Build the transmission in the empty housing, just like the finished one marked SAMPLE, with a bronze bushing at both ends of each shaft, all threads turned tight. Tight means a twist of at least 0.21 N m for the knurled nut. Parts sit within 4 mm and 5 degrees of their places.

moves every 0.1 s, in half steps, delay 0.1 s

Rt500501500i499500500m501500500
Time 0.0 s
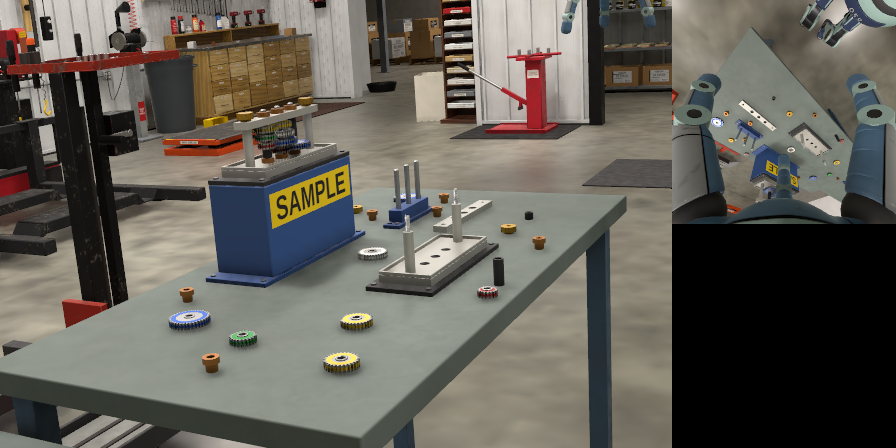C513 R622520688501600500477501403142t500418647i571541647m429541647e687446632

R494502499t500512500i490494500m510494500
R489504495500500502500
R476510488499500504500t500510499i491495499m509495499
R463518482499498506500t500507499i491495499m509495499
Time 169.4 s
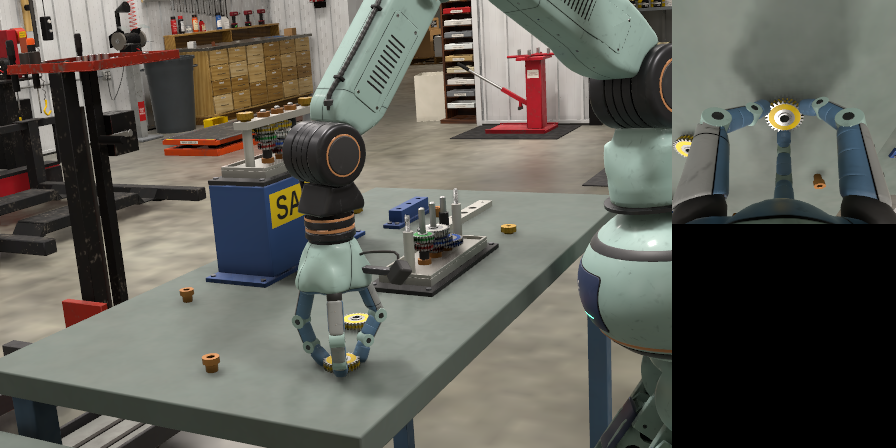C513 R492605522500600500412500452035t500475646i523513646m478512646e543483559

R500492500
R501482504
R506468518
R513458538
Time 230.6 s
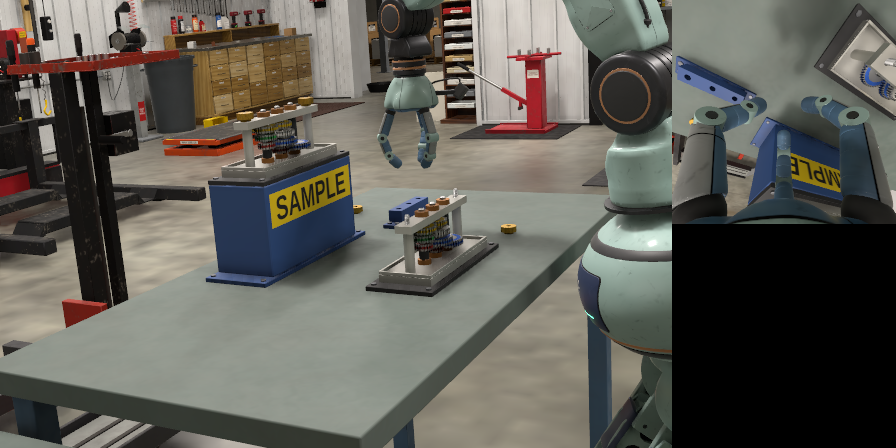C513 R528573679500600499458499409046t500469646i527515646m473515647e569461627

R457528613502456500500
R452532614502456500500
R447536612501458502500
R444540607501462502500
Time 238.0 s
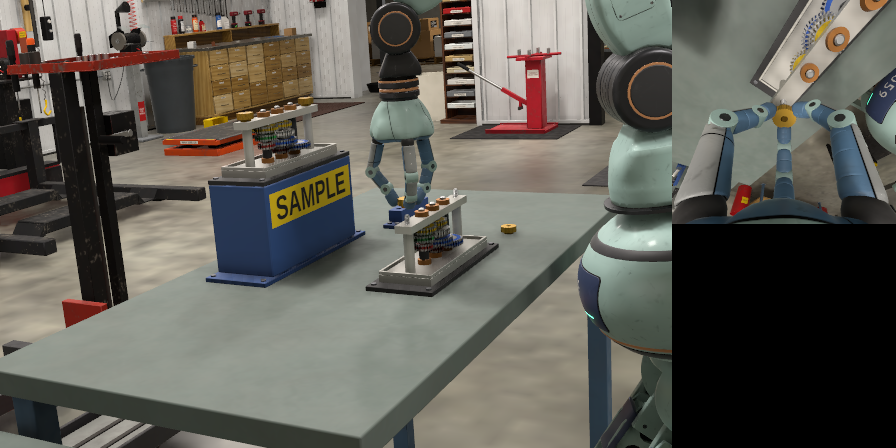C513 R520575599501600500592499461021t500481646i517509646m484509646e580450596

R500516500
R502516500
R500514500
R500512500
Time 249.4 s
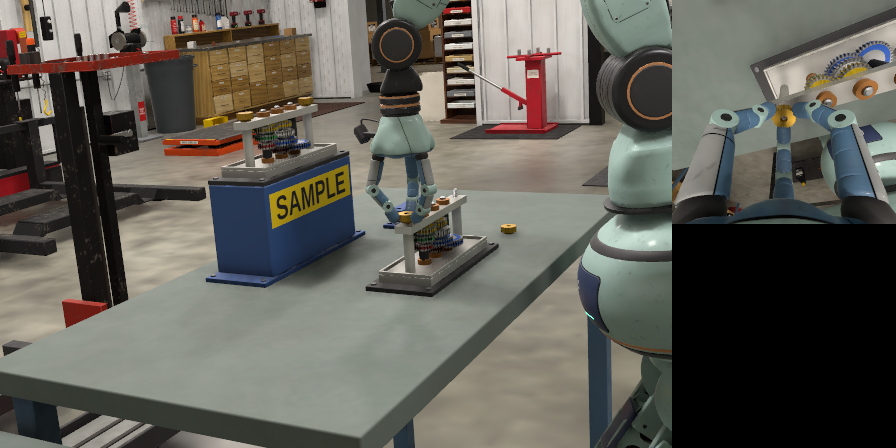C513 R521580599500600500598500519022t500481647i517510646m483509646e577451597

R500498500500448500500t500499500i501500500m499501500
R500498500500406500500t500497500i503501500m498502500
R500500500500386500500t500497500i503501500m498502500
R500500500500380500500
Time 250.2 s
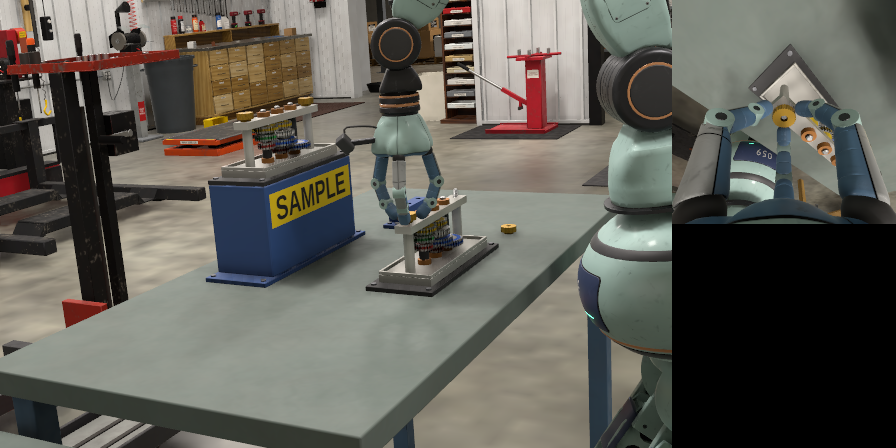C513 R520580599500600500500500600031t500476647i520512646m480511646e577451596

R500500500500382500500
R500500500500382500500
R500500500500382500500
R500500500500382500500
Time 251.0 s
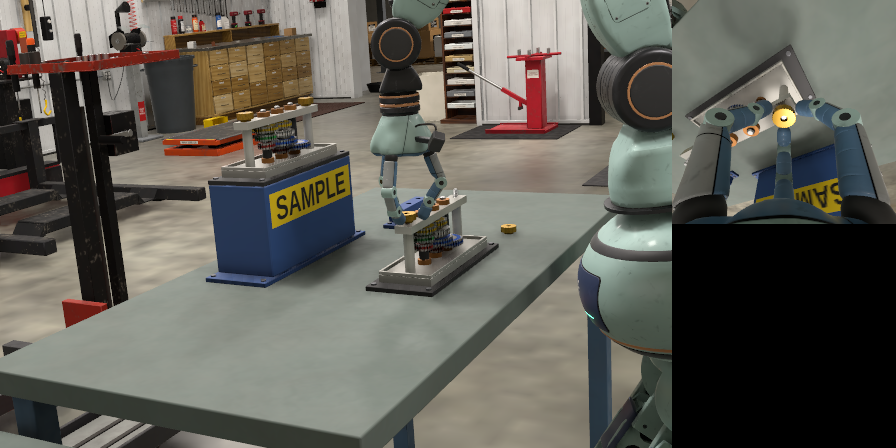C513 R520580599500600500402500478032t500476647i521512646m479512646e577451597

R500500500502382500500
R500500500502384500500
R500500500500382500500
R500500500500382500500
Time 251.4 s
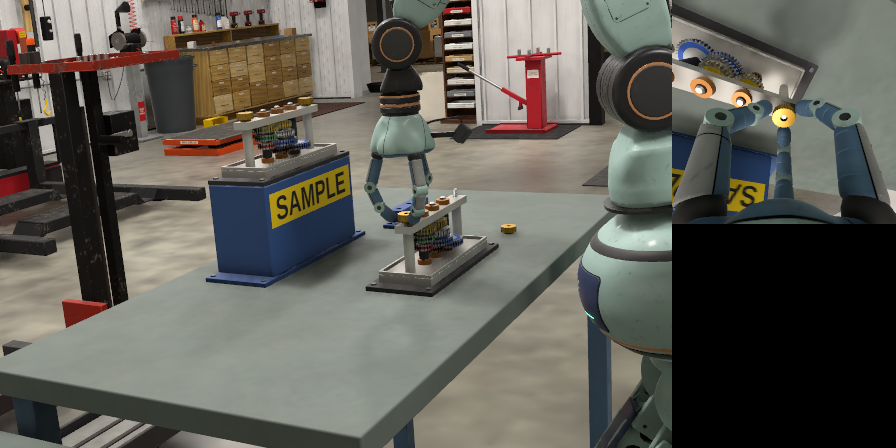C513 R521580599500600500456500410032t500476647i521512646m479512646e577451597

R500500500500382500500
R500500500500382500500
R500500500500382500500
R500500500500382502500
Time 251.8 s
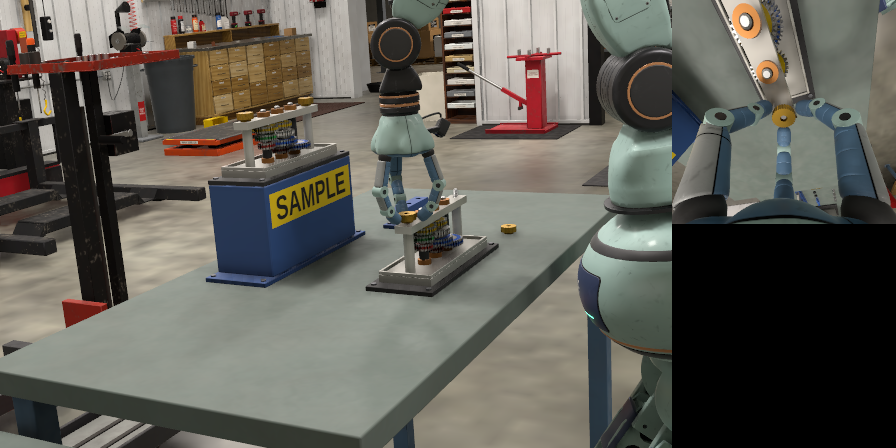C513 R521580599500600500542500409032t500476647i521512646m479512646e576451597

R500500500500382502500
R500500500502390500500
R500500500502430500500
hold
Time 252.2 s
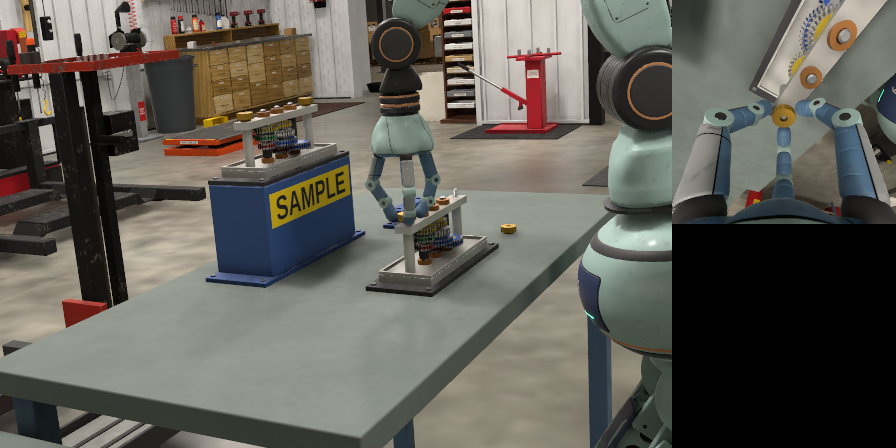C513 R520580599500600500595500469032t500476647i521512646m479512646e576451596

hold
hold
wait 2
R500502500
hold
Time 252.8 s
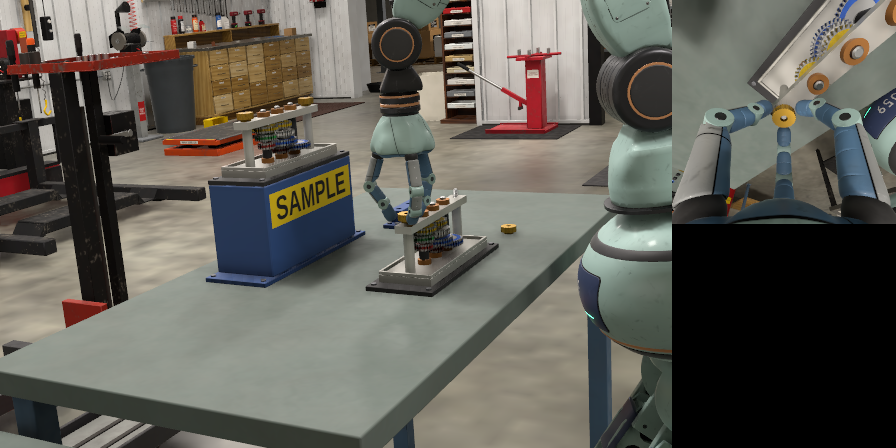C513 R520580599500600500596500473032t500476647i521512646m479512646e576451596

hold
hold
R500500500500502500500t500505500i496498500m504498500
R500500500500504500500
R500500500500510500500t500505500m504498500
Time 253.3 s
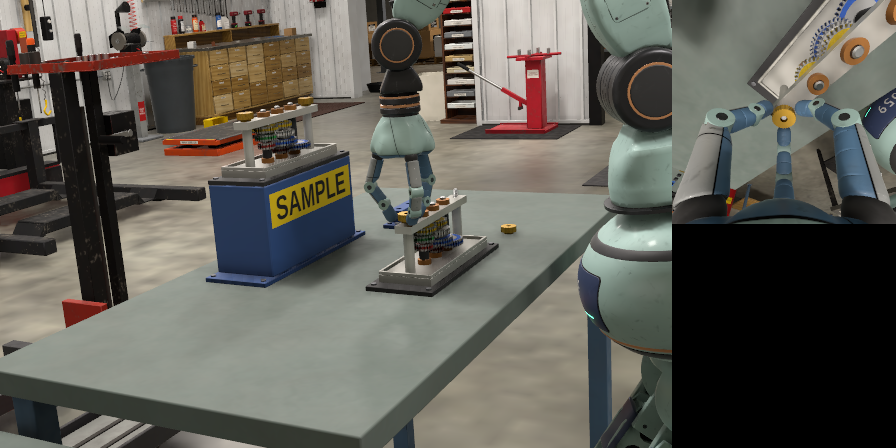C513 R520580599500600500596500471027t500479647i518511646m481511647e576451596

R500500500498522500500t500501500i496498500m504497500
R500500500498558500500t500505498i495497498m505496498
R502500500500596500500t500510495i488494494m511493494
R500500500500614500500t500514493i483491490m516490490
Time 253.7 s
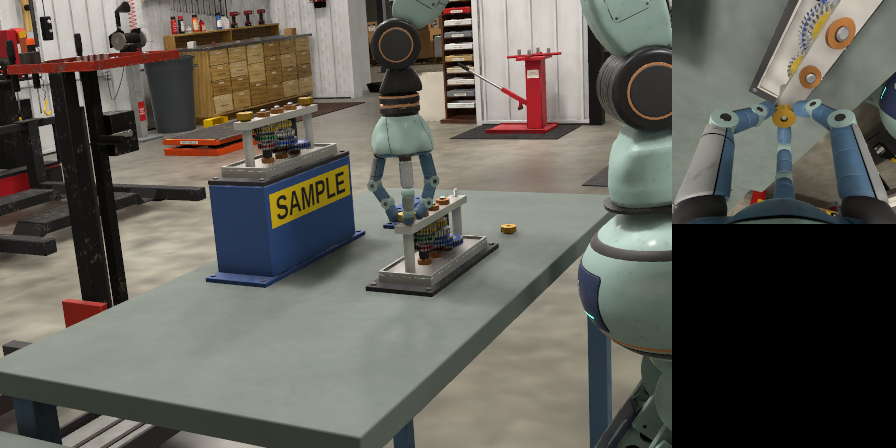C513 R521580599500600500575500434024t500480647i517509646m483510647e577451597

R500500500500616500500i484492492
R500500500500616498500
R500498500500618498500i484493492m514489492
R500498500500618500500
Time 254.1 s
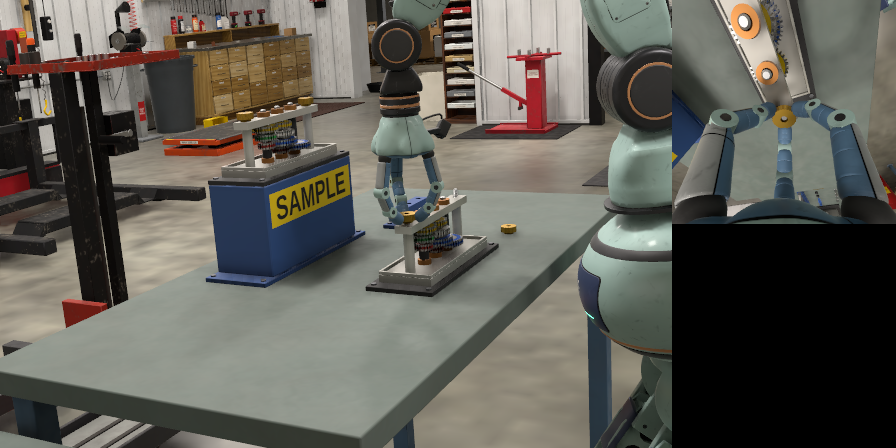C513 R520580599500600500497500400022t500481646i517509646m484511646e576451596

R500500500500616500500
R500498500498616500500
R500498500498616500500
R500498500500618500500
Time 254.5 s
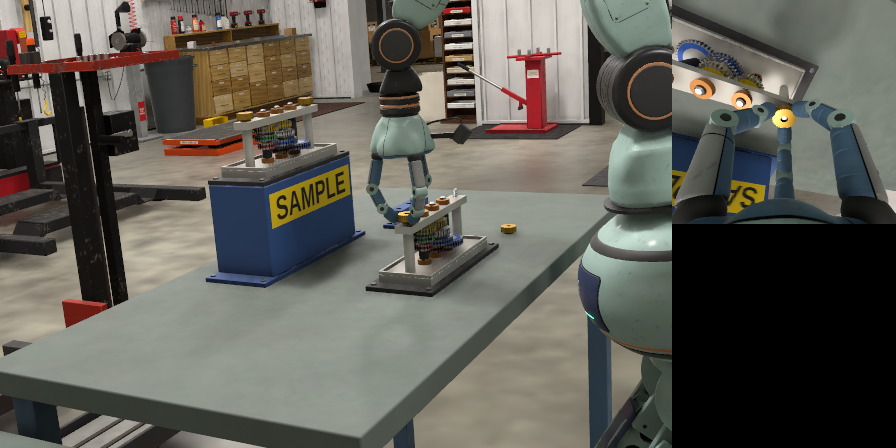C513 R521580599500600500421500438022t500481646i517509646m484510646e576451597

R500498500500618500500
R500498500500616500500
R500498500500616500500
R500498500500616500500i483494492
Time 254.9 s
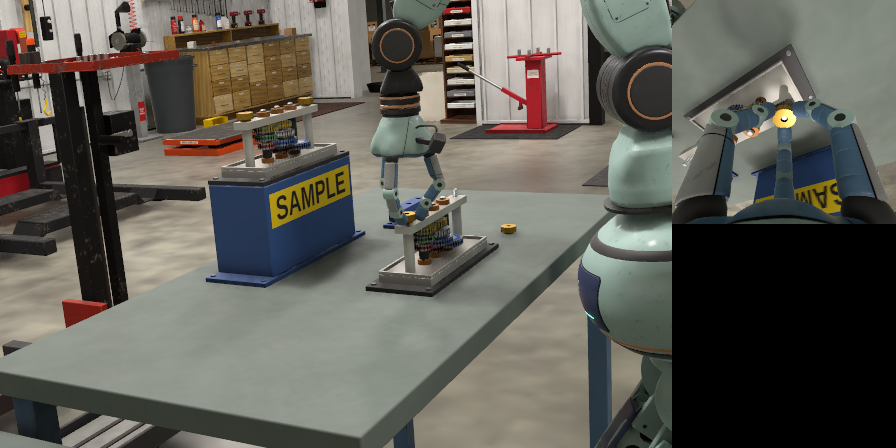C513 R521580599500600500402500522022t500481646i517509646m484510646e576451596

R500498500498618500500
R500498500498616500500
R500498500500618500500
R500498500500618500500
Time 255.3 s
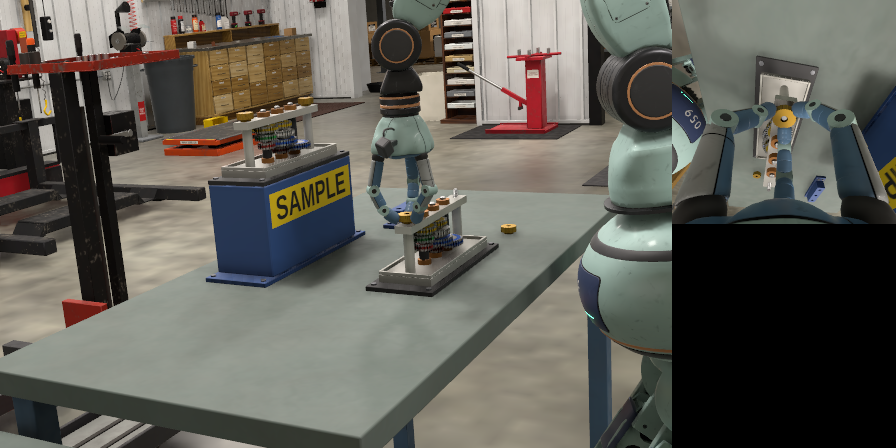C513 R521580599500600500455500589022t500481646i517509646m484510646e576451596

R500498500500616500500
R500498500500616500500
R500498500500616500500t500512495m514489492
R500498500500616500500
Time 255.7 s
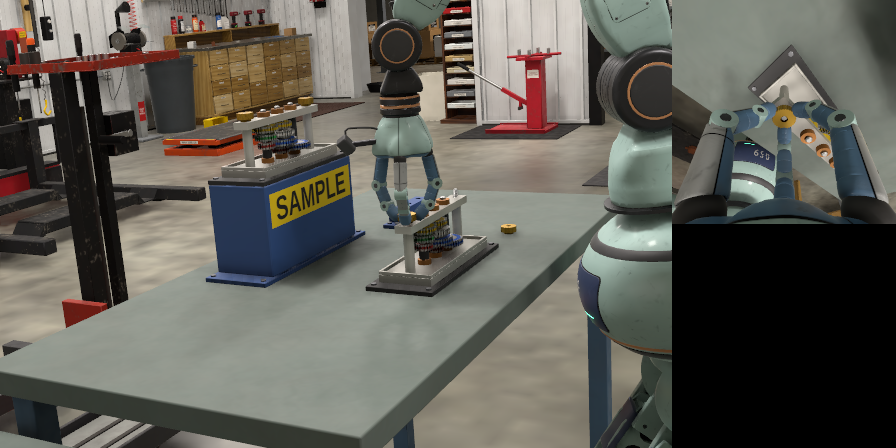C513 R520580599500600500540500592022t500481646i517510646m484510646e576451596

R500498500498616500500
R500498500498618500500
R500498500500610498500
R500498500500568498500
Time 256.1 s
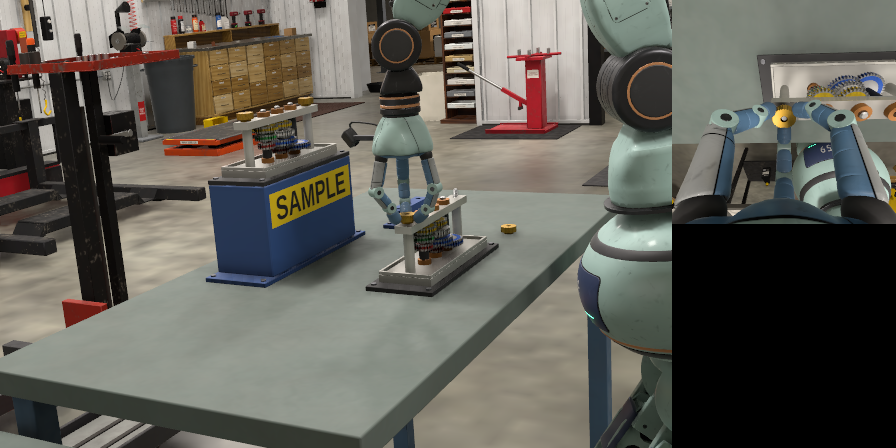C513 R520580599500600500595500530022t500481646i517510646m483510646e576451597

R500498500500524500500
hold
hold
R500498500500500500500
hold
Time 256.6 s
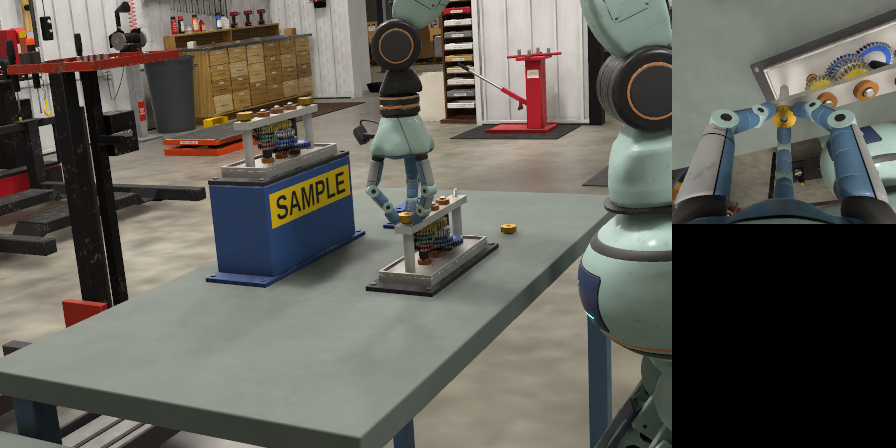C513 R520580599500600500598500519022t500481646i517510646m483510646e576451597

Rt500506497i492497496m507494496
R502498500500496500500t500499500i499500500m501500500
R502500500500468500500t500498500i502501500m498501500
R500500500500424500500t500497500i503502500m497502500
R500500500500394500500
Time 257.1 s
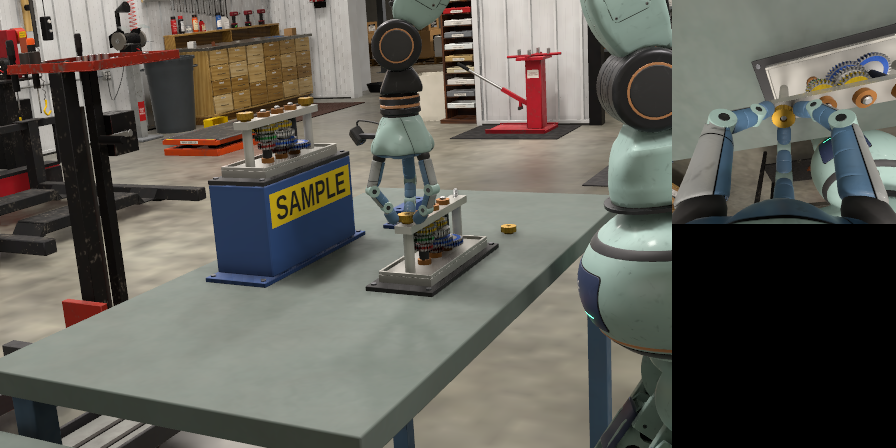C513 R521580599500600500589500546027t500478647i518511646m481511647e576451597

R500500500500384500500i501501500
R500500500500382502500t500499500i501500500
R500500500500384502500i501500500
R500500500500380500500t500499500
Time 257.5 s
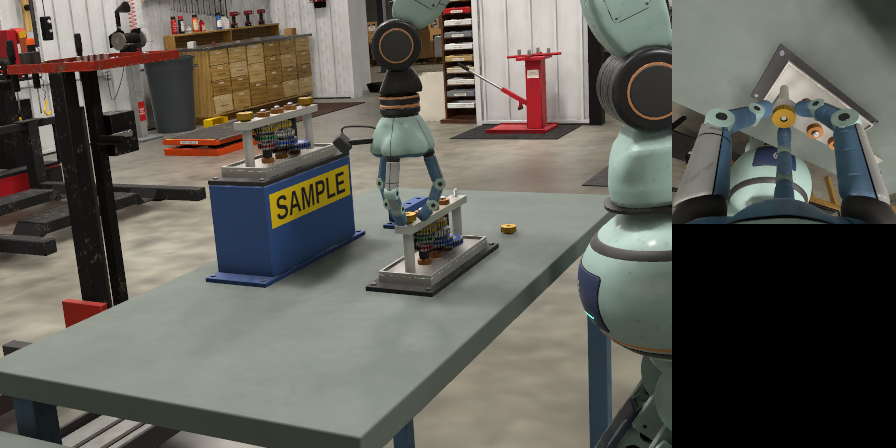C513 R521580599500600500521500598031t500477647i520511646m480512647e576451597

R500500500500382500500
R500500500500380500500
R500500500500382500500
R500500500500384502500
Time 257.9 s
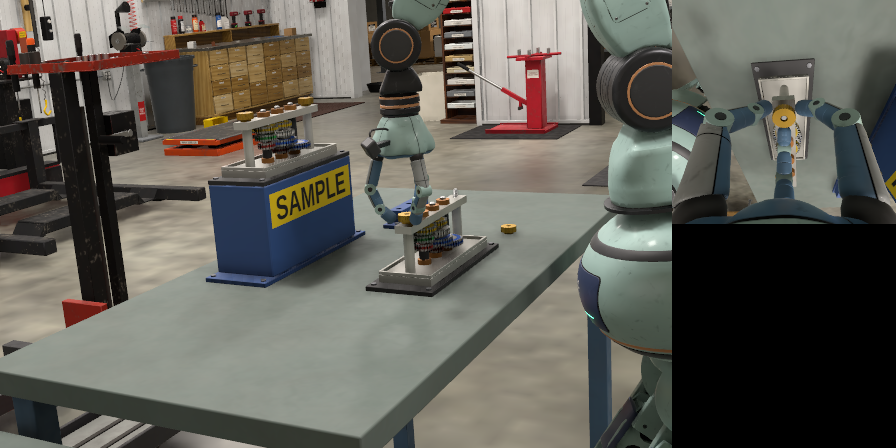C513 R521580599500600500438500578032t500476647i521512646m480512647e576451597

R500500500500382502500
R500500500500382500500
R500500500500382500500
R500500500500382500500
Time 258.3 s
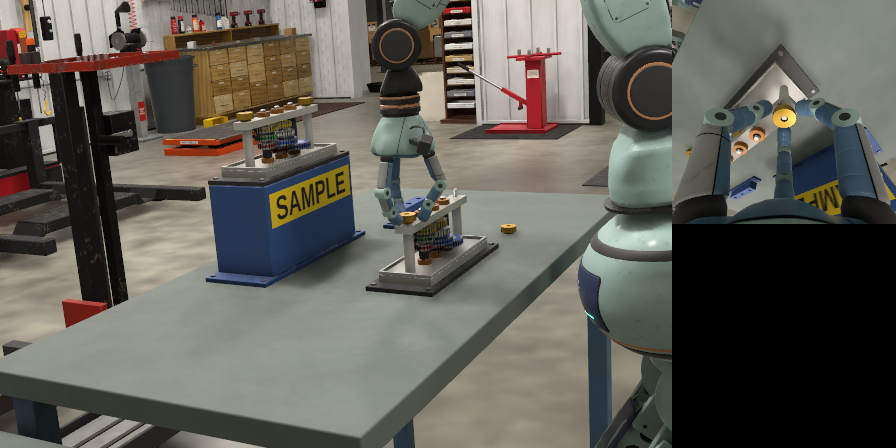C513 R521580599500600500400500501032t500476647i521512646m480512647e576451597

R500500500502380500500
R500500500502380500500
R500500500500382500500
R500500500500384500500
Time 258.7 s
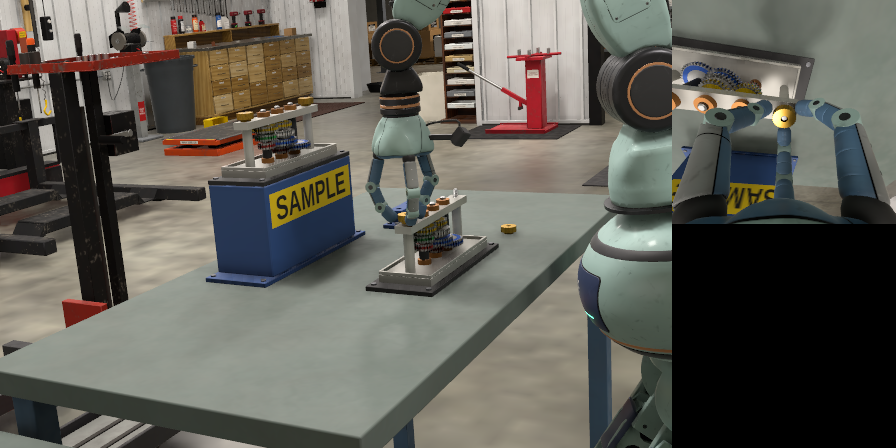C513 R521580599500600500437500422032t500476647i521512646m480512647e576451597

R500500500500384500500
R500500500500382500500
R500500500500380500500
R500500500500380502500
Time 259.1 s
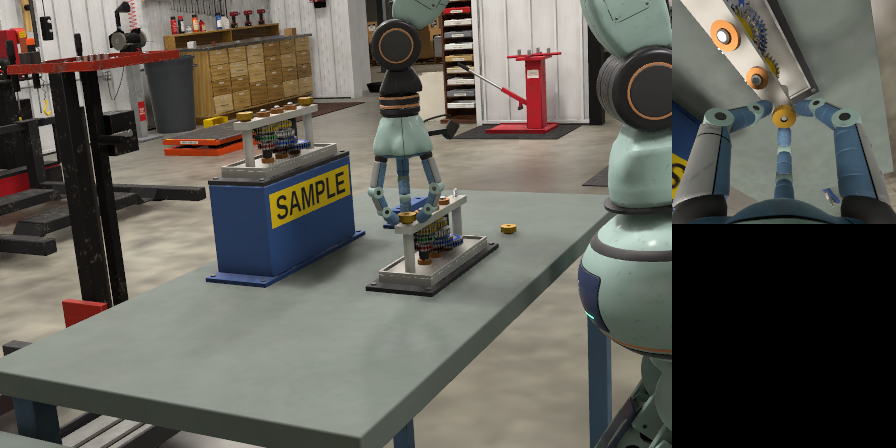C513 R521580599500600500520500402032t500476647i521512646m480512647e576451597

R500500500500382502500
R500500500500384500500
R500500500502382500500
R500500500500408500500
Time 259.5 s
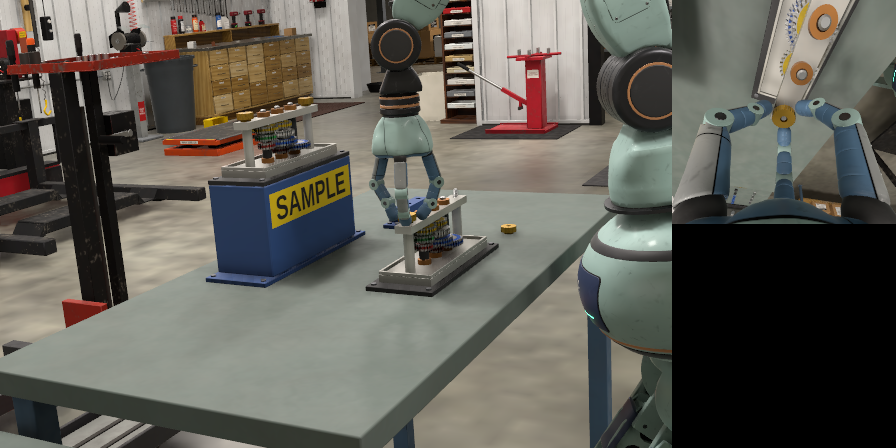C513 R520580599500600500589500454032t500476647i521512646m480512647e576451596

R500500500500456500500
hold
hold
R500500500500502500500t500505500i496498500m504497500
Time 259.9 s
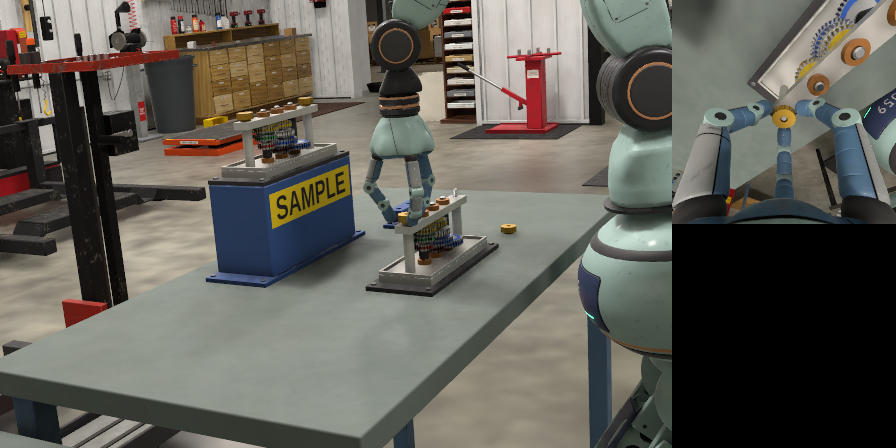C513 R520580599500600500596500473032t500476647i521512646m480512647e576451597

R500500500500506500500
R500500500500512500500t500505500m504497500
R500500500500522500500t500500499m500500499
R500500500500558500500t500505498i494497498m507496497
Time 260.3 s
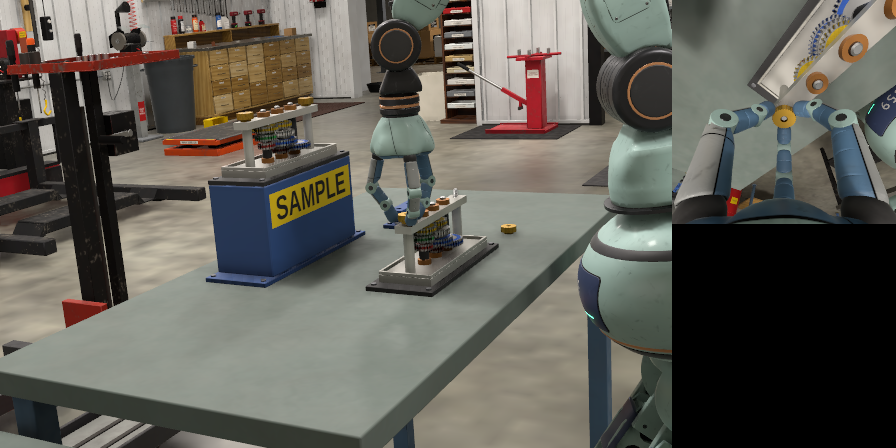C513 R520580599500600500593500463026t500480647i518510647m482511647e576451597

R500500500500596500500t500510495i488494494m513492493
R500500500500614500500t500513494i484491491m517490491
R500500500500616500500
R500500500500618500500i484493492m515490492
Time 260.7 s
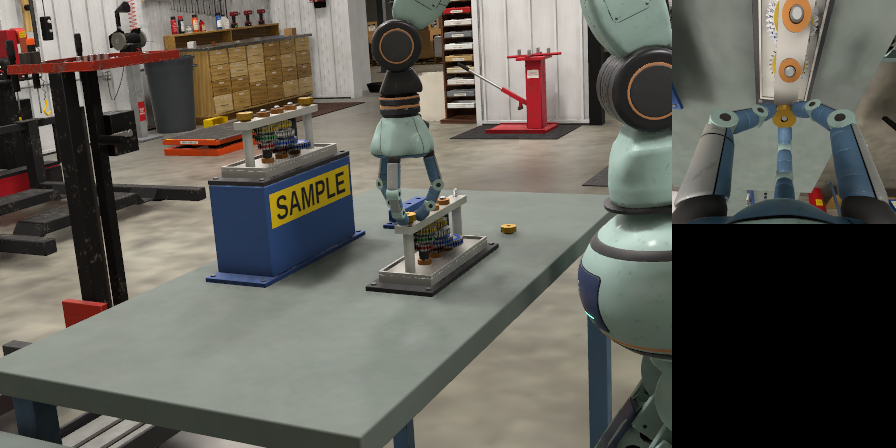C513 R520580599500600500539500408022t500481646i517509646m484511646e576451596

R500500500500616500500m514489492
R500500500498616500500
R500498500498616500500
R500498500500618498500
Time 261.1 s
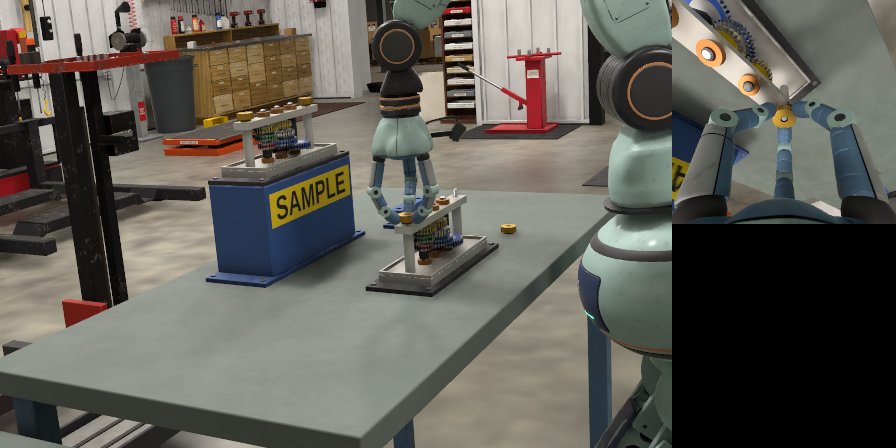C513 R521580599500600500455500411022t500481646i517509646m484510646e576451597

R500500500500618498500
R500500500500618500500
R500498500500616500500
R500498500500618500500
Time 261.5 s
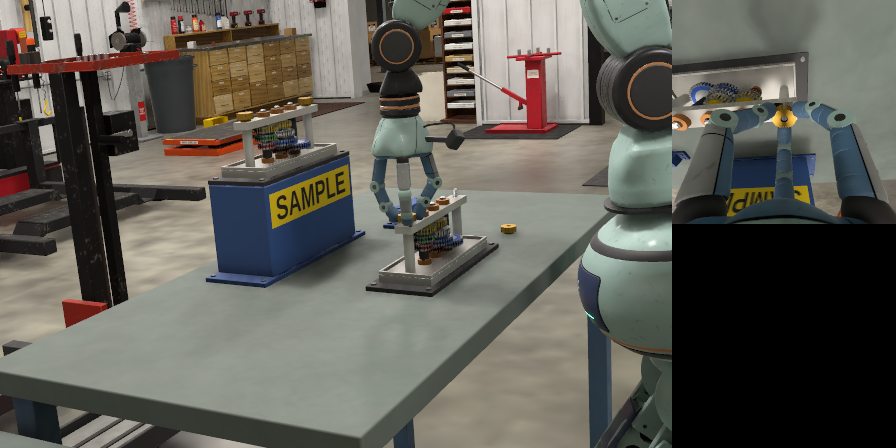C513 R521580599500600500402500479022t500481646i517509646m484510646e576451596

R500500500500618500500
R500498500500618500500
R500498500498618500500
R500498500500616500500
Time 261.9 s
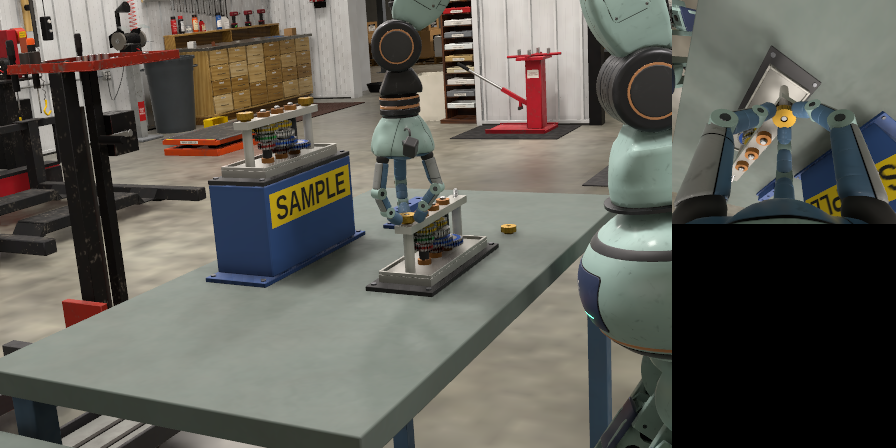C513 R521580599500600500422500562022t500481646i517509646m484510646e576451597

R500498500500616500500
R500498500500618500500
R500498500500618500500
R500498500500616500500
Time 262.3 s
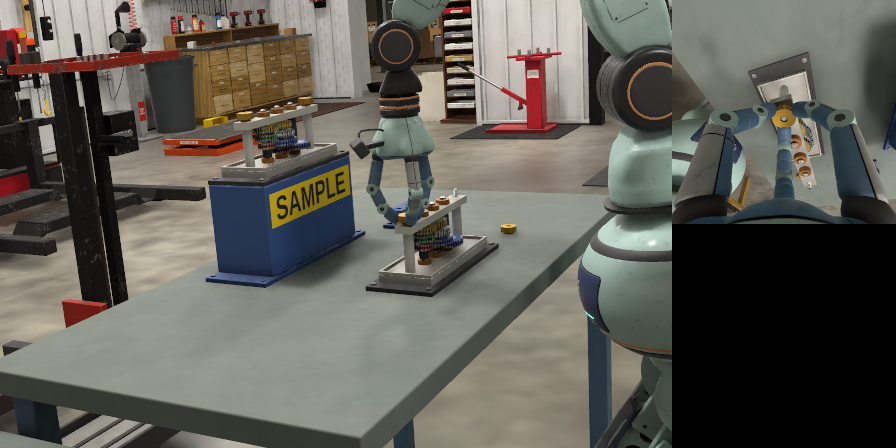C513 R520580599500600500498500600022t500481646i517509646m484510646e576452597

R500498500500618500500
R500498500500618500500
R500498500500616500500
R502498500500618500500
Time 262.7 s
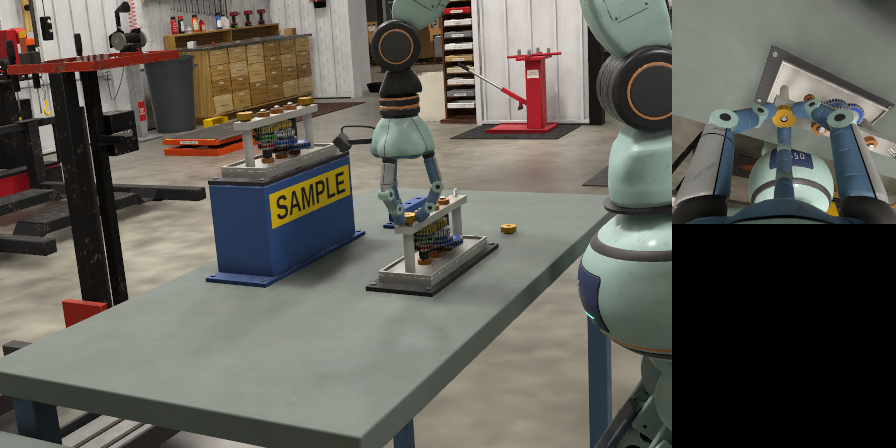C513 R520580599500600500576500565022t500481646i517509646m484510646e576451597

R500498500500610500500
R500498500500568500500
hold
hold
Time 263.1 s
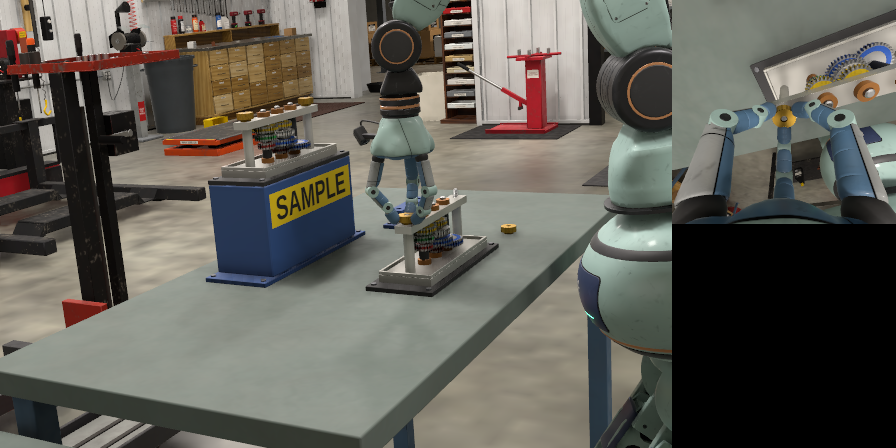C513 R520580599500600500598500518022t500481646i517509646m484510646e576451597

R500498500500500500500
Rt500509497i488495494m511491494
R500498500500498500500t500503499i496498498m504497498
R500500500500488500500t500499500i501501500m499501500
R500500500500448500500t500497500i503502500m498502500
R500500500500404500500i502501500m498501500
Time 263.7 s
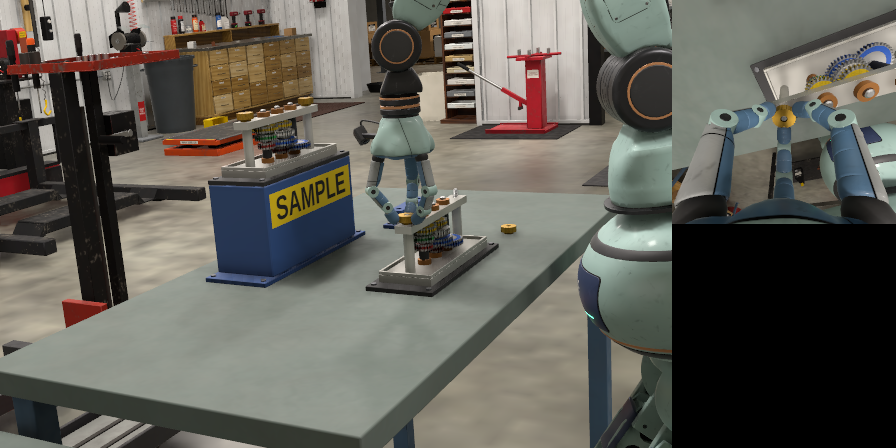C513 R520580599500600500596500526025t500480646i518510646m482510646e576451597

R500500500500384500500
R502500500500382500500
R502500500500382500500t500499500i501501500m499501500
R500500500500382502500
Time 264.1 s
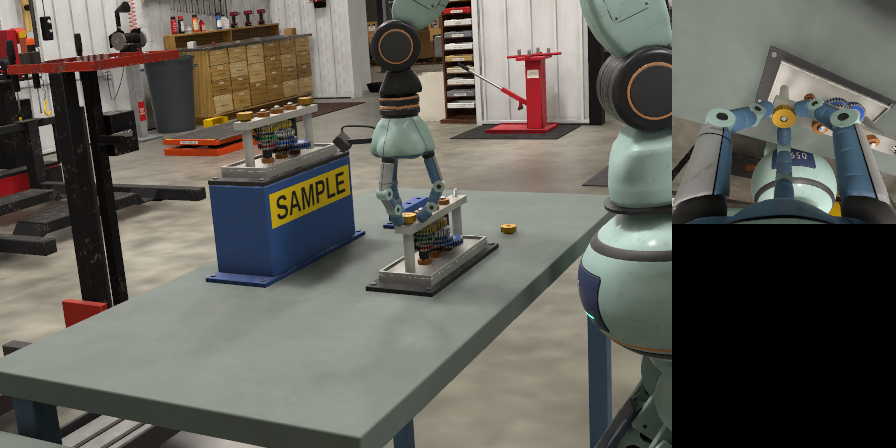C513 R521580599500600500543500590028t500478646i519511646m481511646e576451597

R500500500500382502500t500499500m499501500
R500500500500382500500t500499500
R500500500500384500500m499500500
R500500500500382500500
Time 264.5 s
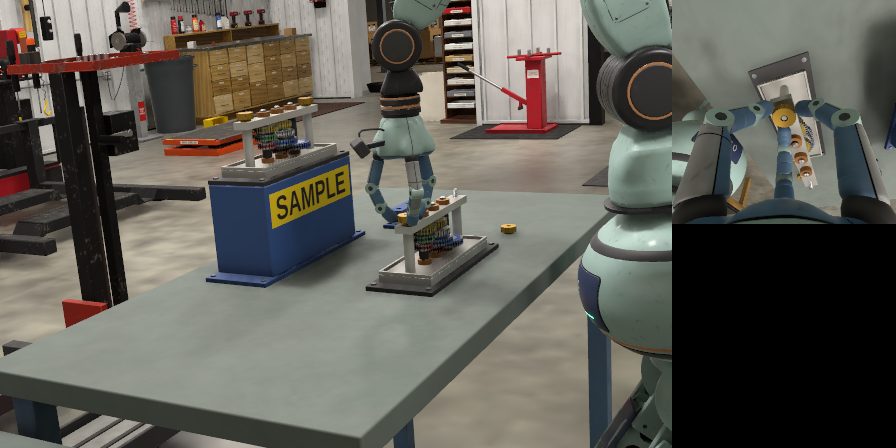C513 R521580599500600500457500590031t500477646i520512646m480512647e576451597

R500500500500382500500
R500500500500382500500
R500500500500382502500
R500500500500382502500
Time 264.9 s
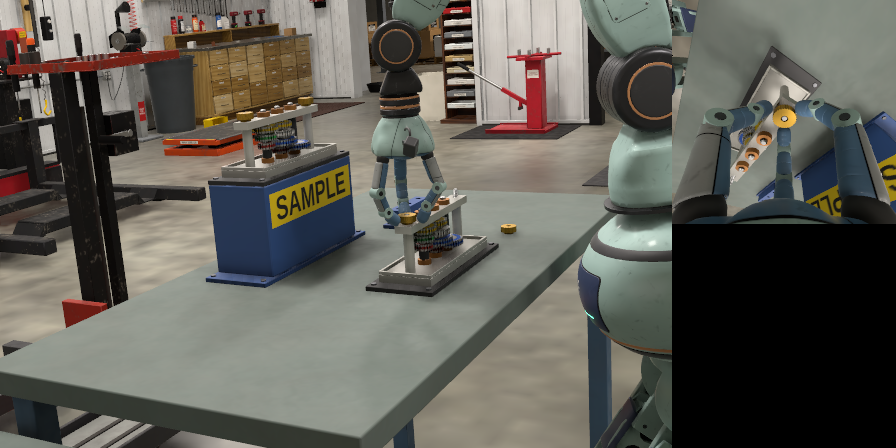C513 R521580599500600500403500523031t500476646i520512646m479512647e576451597

R500500500500382500500
R500500500502382500500
R500500500502382500500
R500500500500382500500
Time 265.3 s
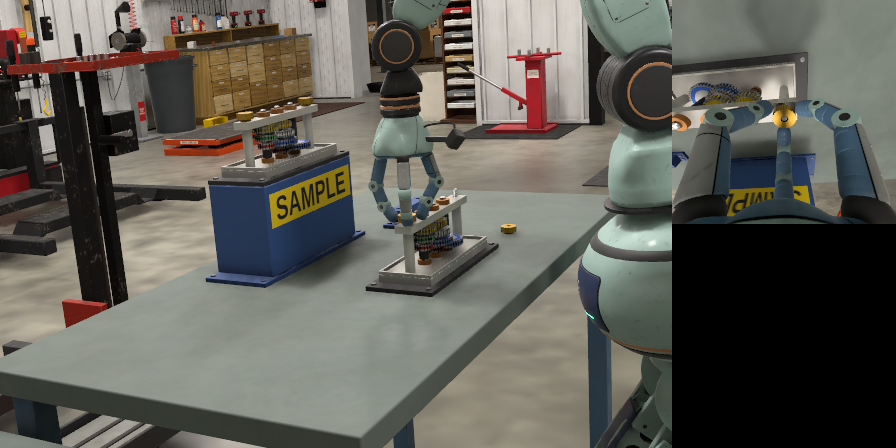C513 R521580599500600500421500439031t500476646i520512646m479512647e576451596

R500500500500380500500
R500500500500382500500
R500500500500382500500
R500500500500382500500
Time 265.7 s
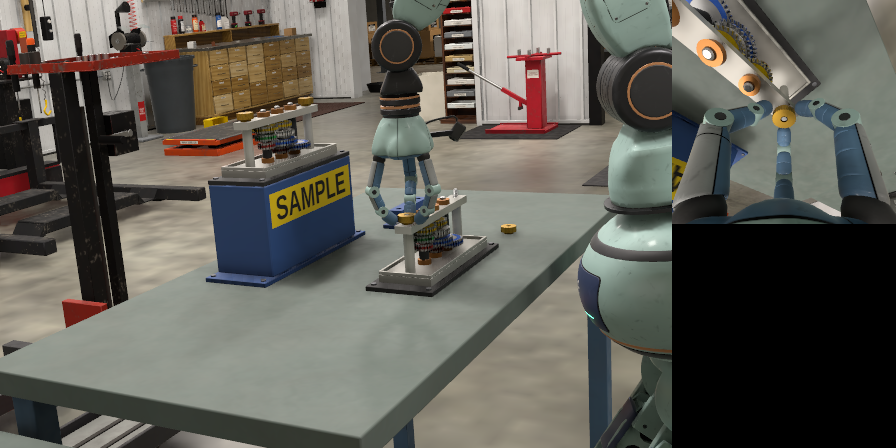C513 R521580599500600500498500400031t500476646i520512646m479512647e576451597

R500500500500382502500
R500500500500382502500
R500500500502382500500
R500500500502388500500
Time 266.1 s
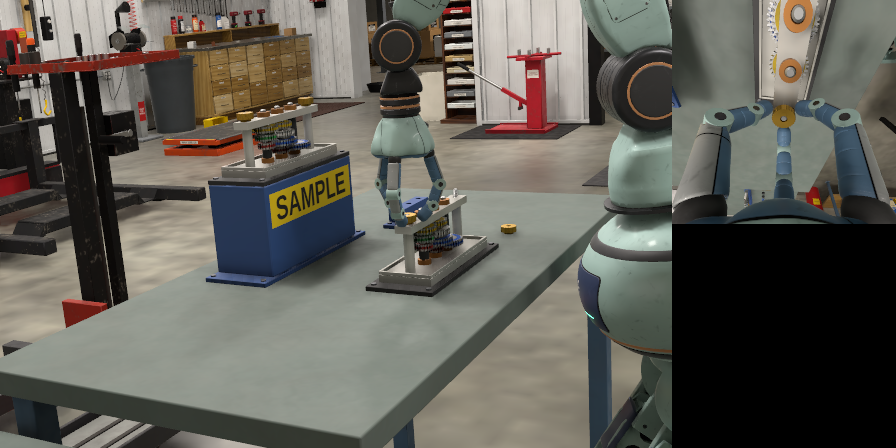C513 R521580599500600500577500436031t500476646i520512646m479512647e576451597

R500500500500432500500
R500500500500476500500
hold
hold
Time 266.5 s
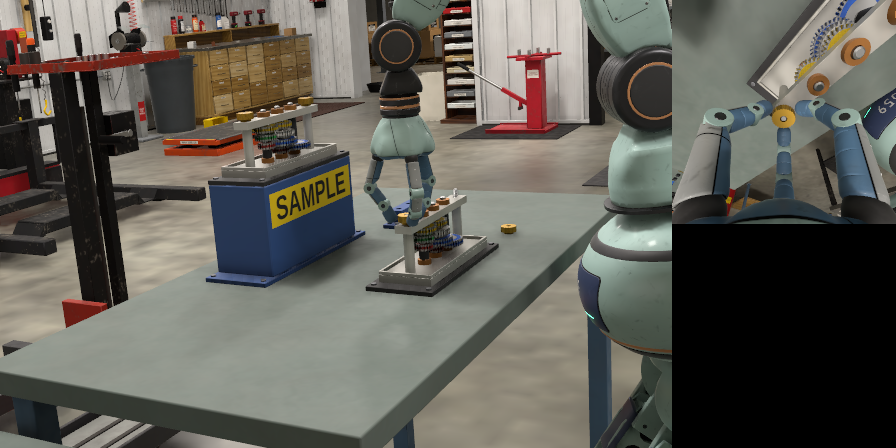C513 R521580599500600500596500473031t500476646i520512646m479512647e576451596

R500500500500502500500t500504500i497498500m504498500
R500500500500506500500
R500500500500512500500t500504500i497498500m504498500
R500500500500520500500t500499500i497498500m504497500
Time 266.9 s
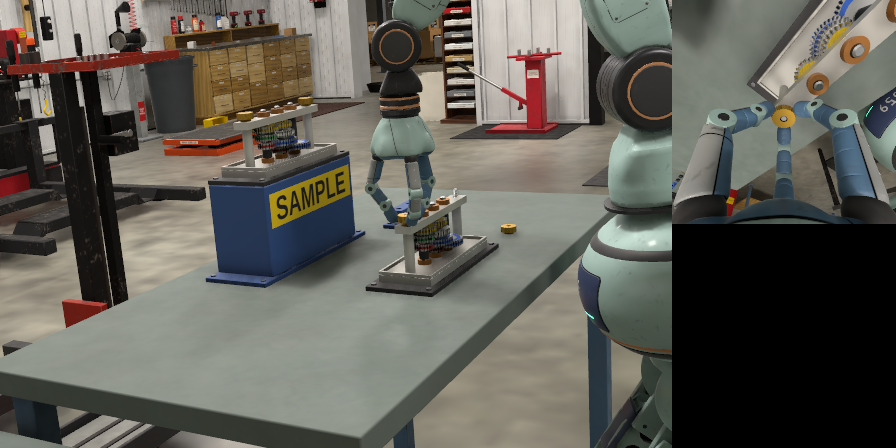C513 R521580599500600500595500468025t500479647i518510646m482511647e576451596

R500500500500554500500t500501500i499500500m501499500
R500500500500590500500t500505498i495498498m505496497
R500500500500604500500t500508497i492497496m508494495
R500500500500606500500
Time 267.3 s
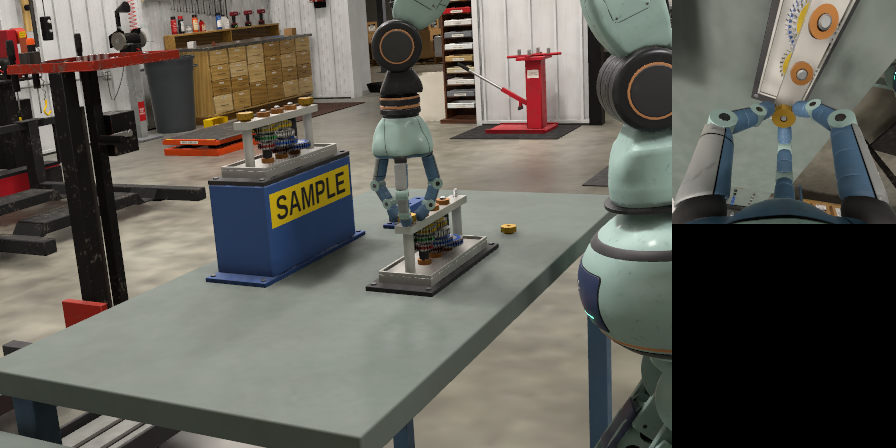C513 R521580599500600500562500422024t500480646i517509646m483510647e576451596

R500500500500608500500
R500500500500610500500
R500500500498608500500
R500500500498608500500
